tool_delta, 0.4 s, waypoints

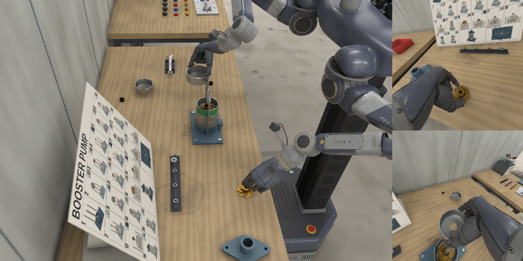R 22 708 1031, -31 92 -25, -63 0 78, 57, tips 15 -3 125, 15 92 127, 6 45 62, -10 43 56, -22 41 51. L 202 904 685, -24 92 31, 78 -1 63, 19, tips 15 -23 125, 15 -70 125, 6 -44 74, -10 -40 66, -21 -39 59. Base. Camera 959, 2 70 71, 100 -2 0

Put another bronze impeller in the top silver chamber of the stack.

R494444492496500510485t501524501i500488501m500499500r500500500l501499501 L500500500500500500499t500500500i500500500m500500500r500500499l500500500 B500500500
